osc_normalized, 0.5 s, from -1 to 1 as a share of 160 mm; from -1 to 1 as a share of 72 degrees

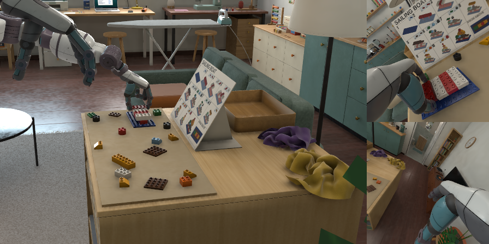R 632 -366 486, -1 0 -100, 100 0 -1, 119, tips 21 -14 152, 30 130 154, 6 130 155. L 687 712 61, 0 0 -100, -95 -30 0, 37, tips 21 -19 153, 22 -98 155, 9 -56 78. Base. Camera 909 -1314 736, -1 94 -35, 100 2 2

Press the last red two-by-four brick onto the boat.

[0.000, 0.000, 0.000, 0.000, 0.000, 0.000, -1.00, 0.000, 0.000, 0.000, 0.000, 0.000, 0.000, 0.000, 0.000, 0.000, 0.006, -0.020, 0.008, 0.000, -0.001, 0.007, 0.64, 0.000, 0.000, 0.000, 0.000, 0.000, 0.000, 0.000, 0.000, 0.000, 0.000, 0.000, 0.000]
